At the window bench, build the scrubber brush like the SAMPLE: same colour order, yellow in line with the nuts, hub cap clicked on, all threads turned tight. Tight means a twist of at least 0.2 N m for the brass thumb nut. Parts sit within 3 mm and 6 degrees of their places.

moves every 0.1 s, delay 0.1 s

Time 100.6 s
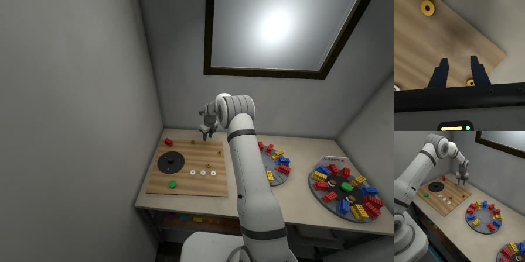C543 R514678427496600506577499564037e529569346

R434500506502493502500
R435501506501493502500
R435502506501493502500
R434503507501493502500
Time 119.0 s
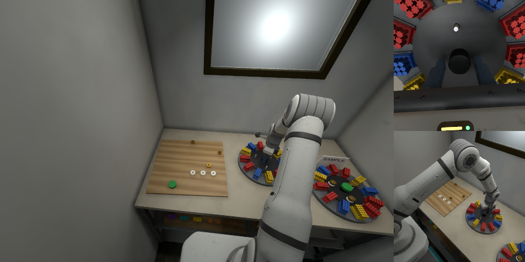C543 R603688393500600500558500582048e576563336

R483483496500500500492
R470487492
R455491489
R444493486500501500500
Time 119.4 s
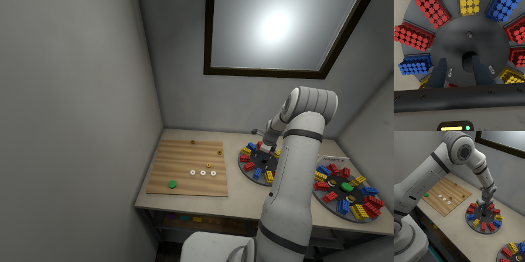C543 R594681391501600500558500582040e571556332

R438495485
R437497484
R436500484500501501500
R436501484
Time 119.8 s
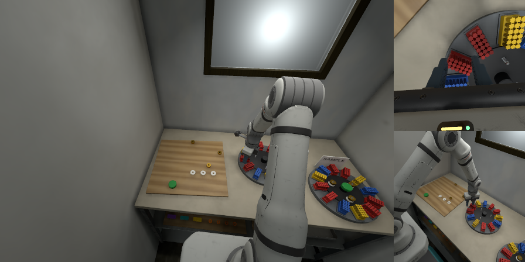C543 R568680384501600500558499581040e557548330

R436503484
R436505484
R440508485
R447509487
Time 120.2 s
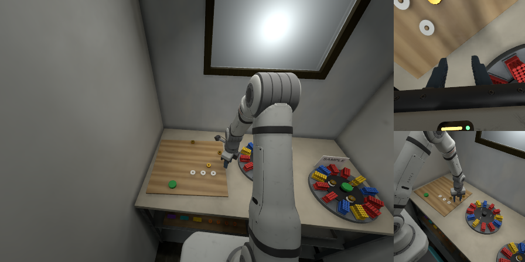C543 R540682378501600500559500581040e542544328

R459511490500501501500
R473513493
R486511496
hold
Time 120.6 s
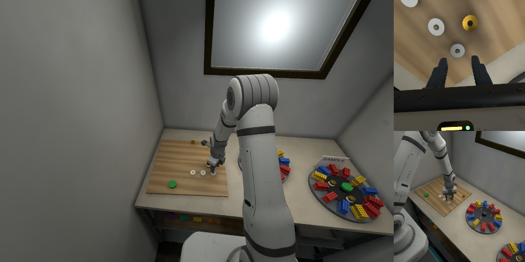C543 R525687374500600500560500580040e531546329

hold
hold
hold
R500509501
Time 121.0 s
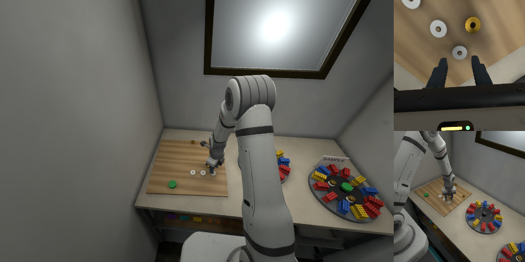C543 R524687374500600500560500580040e531547330

R500517500
R501520500
R501517500
R500512500
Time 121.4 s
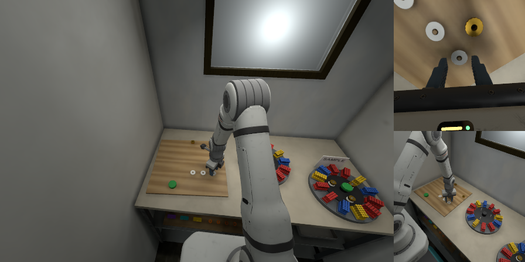C543 R525694374500600500560500580040e530551333

R500507500
R500503500
R500502500500500500483
hold
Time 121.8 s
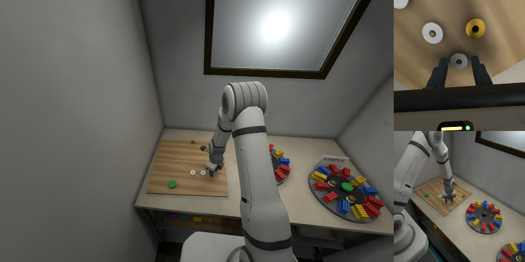C543 R525697374500600500560500580040e530553336

R500501500
hold
hold
hold
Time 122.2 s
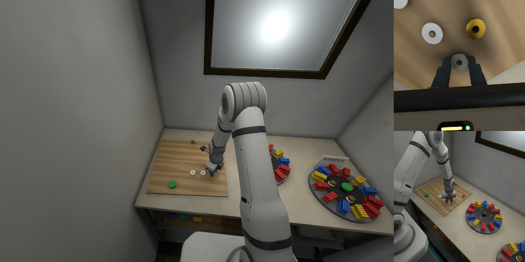C543 R525697374500600500560500580029e530554336

R500500500500500500492
hold
hold
R500492500
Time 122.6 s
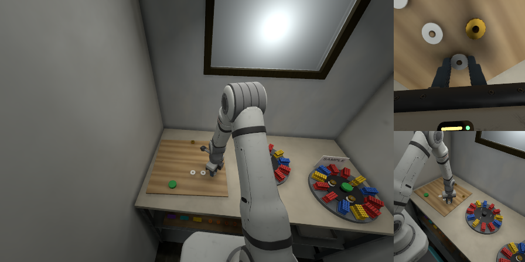C543 R525697374500600500560500580029e530554336

R501484500
R505479501
R512479503500499500500
R526481507500498500500
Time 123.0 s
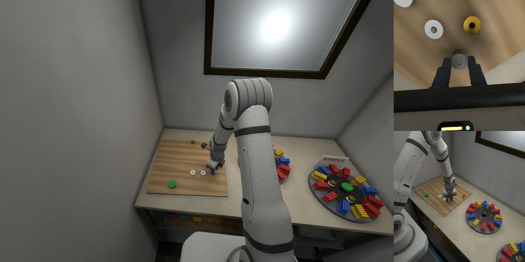C543 R526690374500600500560500580029e531550333

R540484511500497500500
R551487514500496500500
R558489516500495499500
R561491517500495499500
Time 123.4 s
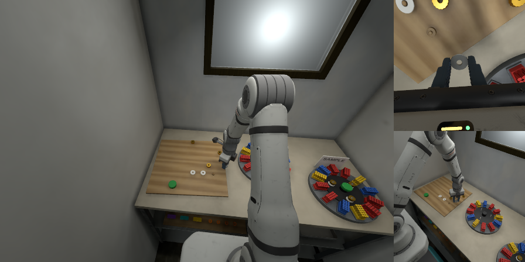C543 R544684379499600500555500583029e541546330

R562493517500494499500
R562496517500493499500
R561497517500493500500
R561498517500494500500
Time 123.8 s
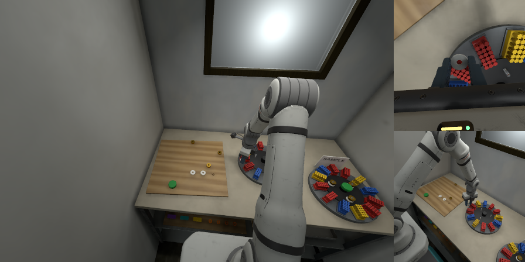C543 R570681386500600500547500588029e556549331

R561499517500494499500
R561501517500494499500
R560502516500494499500
R555504514501495500500
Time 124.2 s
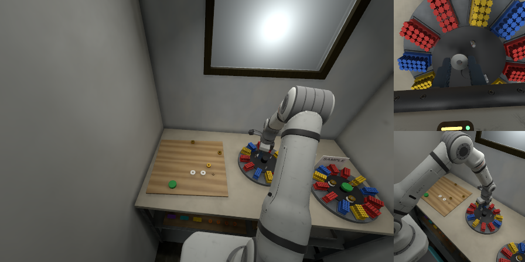C543 R597681394500600499539501592029e570556333

R546506513501497500500
R533508509
R520509506500499499500
R509506502
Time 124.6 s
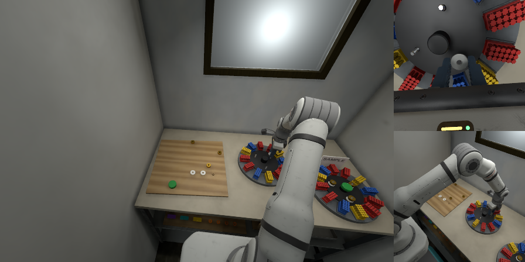C543 R614684398500600500535500593029e580565335

hold
hold
hold
hold
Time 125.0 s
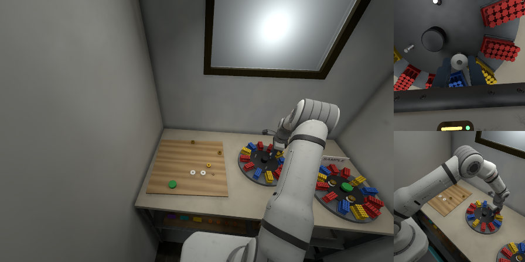C543 R616685399500600500535500594029e582567336

R500502500
R500504500
R500505500
R500505500
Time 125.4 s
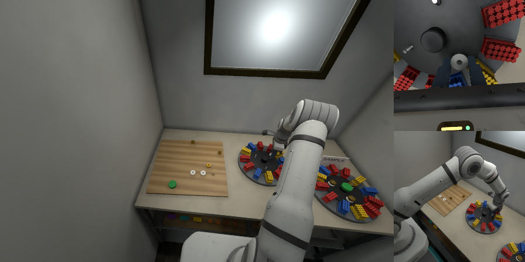C543 R616686399500600500535500594029e582568336

R500505500
R500505500
R500505500
R500505500
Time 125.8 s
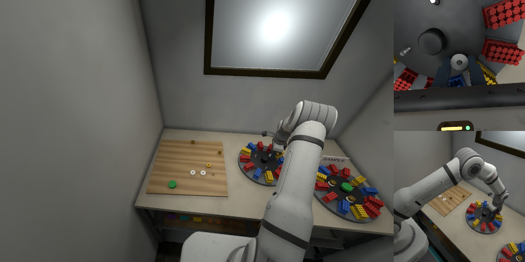C543 R616689399500600500535500594029e582569337

R500505500
R500505500
R500506500
R500505500
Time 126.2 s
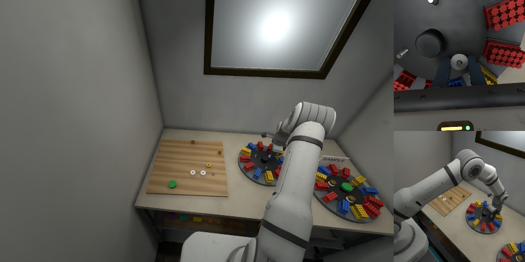C543 R616691399500600500535500594029e583570338

R500505500
R500504500
R500503500
hold
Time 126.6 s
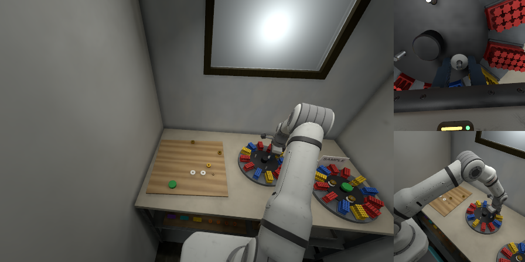C543 R616693399500600500535500594029e583572338

hold
R500500499500500500512
hold
hold
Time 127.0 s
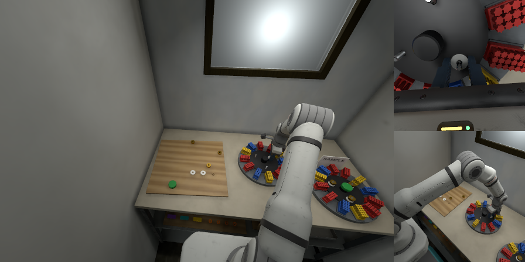C543 R616693399500600500535500594029e583572338

R500500500
hold
hold
R499498500
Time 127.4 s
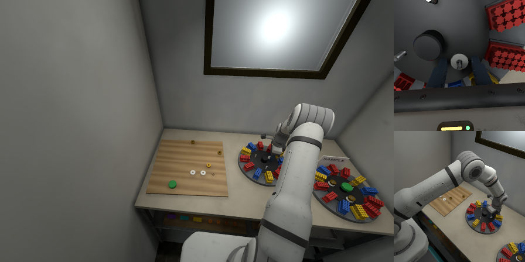C543 R616693399500600500535500594041e583572338

R499491500
R499483500
R498479499
R492480498
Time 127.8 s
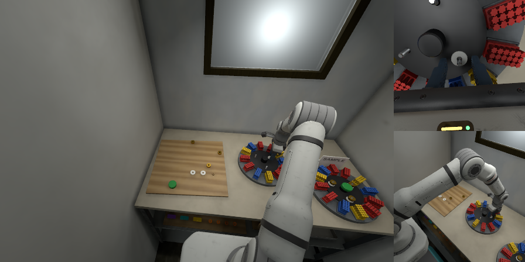C543 R615688399500600500535500594041e582570337

R479484495
R465488492500501500500
R451491489500502500500
R442493487500502500500
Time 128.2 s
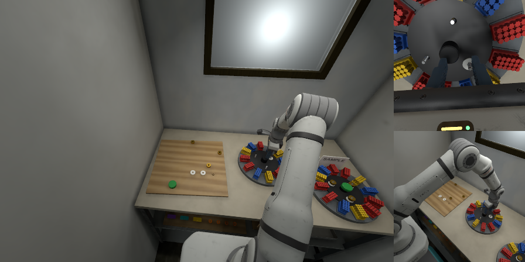C543 R604682396500600500536500593041e577562335

R437495485500503500500
R435497485500503501500
R435498485500503501500
R436499485500503500500
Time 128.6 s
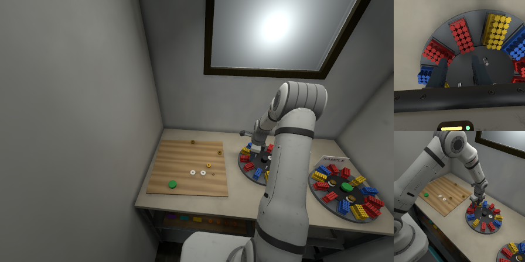C543 R577681390500600500540499592041e563552332

R435500485499503500500
R435501485499503501500
R436501485500503501500
R436502485500503501500
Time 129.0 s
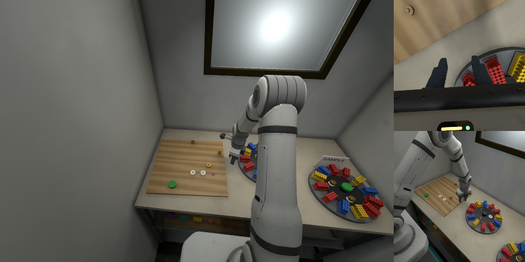C543 R550681384500600500544500590041e548547330

R435504485500503501500
R436506486500503500500
R442507487500502500500
R451508489500502501500
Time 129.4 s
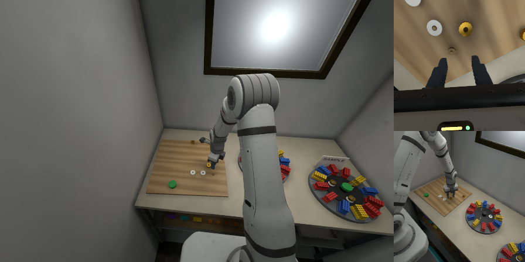C543 R522683377501600500548499588041e532545329

R465510492
R479511495
R490507498
hold
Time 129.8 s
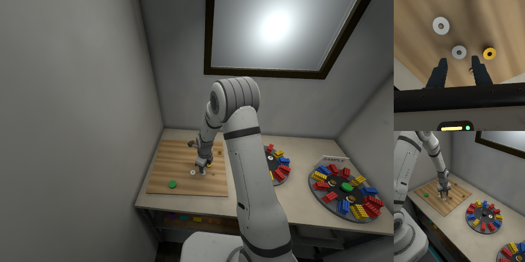C543 R509687374500600500549500587041e522548329

hold
hold
hold
R501508500
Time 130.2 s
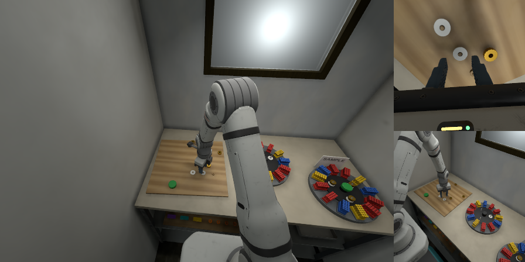C543 R509687374500600500549500587041e521548329

R502516500
R502520500
R501518500
R500513499
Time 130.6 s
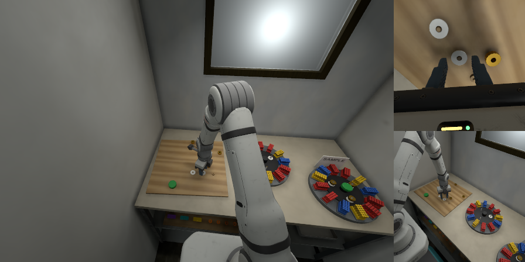C543 R509694374500600500549500587041e521552332

R500508500
R500504500
R501502500500500500482
hold
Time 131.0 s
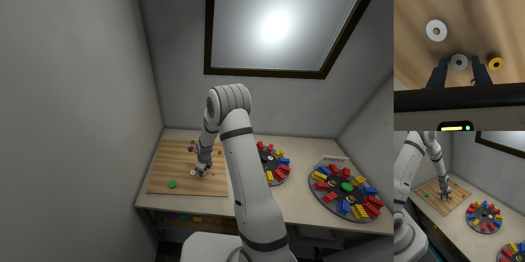C543 R509697374500600500549500587041e520555335

R500500500
hold
hold
R500500499
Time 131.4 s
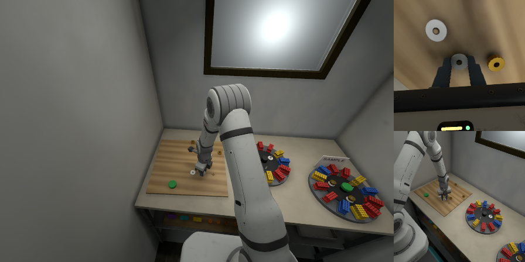C543 R509697375500600500549500587027e520555335

R500500499500500500494
hold
R500500500
hold
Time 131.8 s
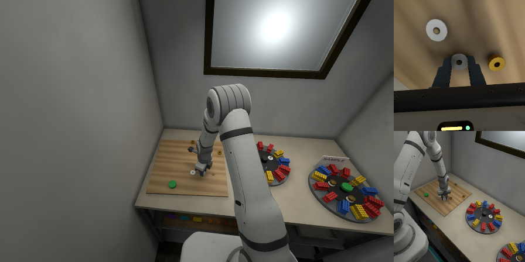C543 R509697374500600500549500587027e520555335

hold
R500491500
R501482500
R507478502
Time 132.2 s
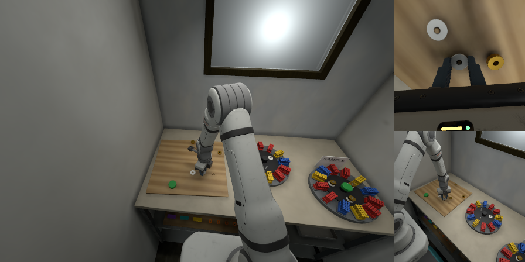C543 R509695374500600500549500587027e520554334

R515479505
R530481510500501500500
R545483514
R556486518500502500500
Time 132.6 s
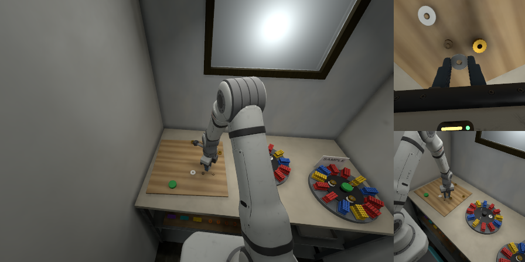C543 R519686377500600500550500587027e526548330

R561489520500503499500
R563492520500503499500
R564495520500503499500
R564497520500503499500
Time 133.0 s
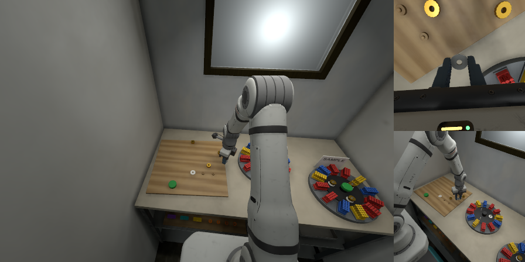C543 R545682386500600500553500585027e541547331

R564498521500503499500
R564499521
R563501520500502500500
R557504518500502500500
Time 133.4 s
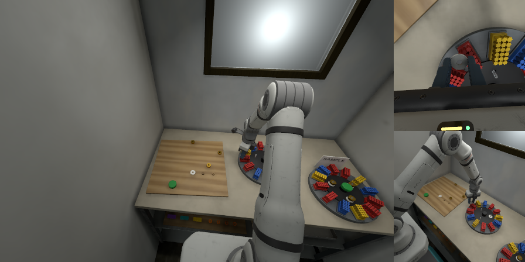C543 R572681395500600500556500583027e556552334

R549507516501502499500
R536509512
R522509507
R509506503500500500500
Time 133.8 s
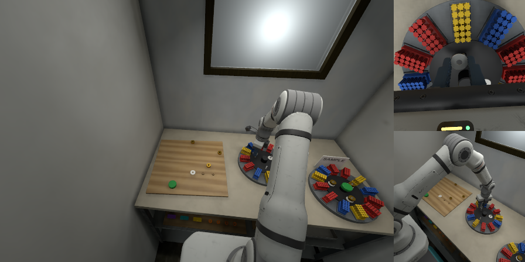C543 R591684400500600500558500582027e568560337

hold
hold
hold
R500500500
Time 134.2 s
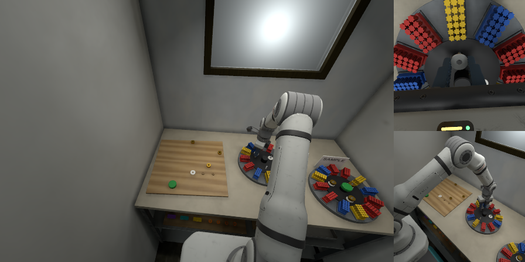C543 R592685401500600500558500582027e569562338

hold
R500502500
R500504500
R500505500
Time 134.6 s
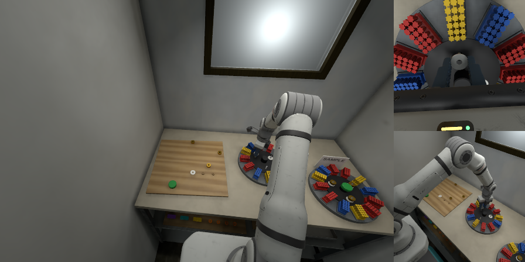C543 R592686401500600500558500582027e569562338

R500505500
R500505499
R500505499
R500505500
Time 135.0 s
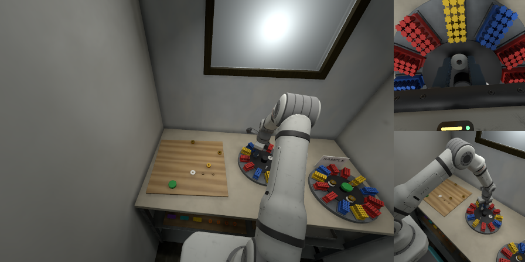C543 R592688401500600500558500582027e570564339

R500505500
R500505500
R500505500
R500505500
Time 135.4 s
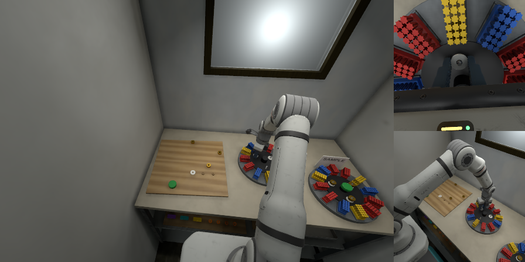C543 R592690401500600500558500582027e570565340

R500505500
R500505500
R500505500
hold
